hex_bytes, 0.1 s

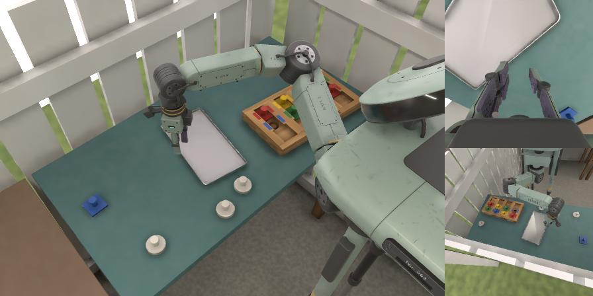R -132 902 748, 0 100 1, -13 1 -99, 36. Base. Camera 996, 0 78 63, 100 0 0

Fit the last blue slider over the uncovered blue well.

7298E28147FF8008AAB21800800800
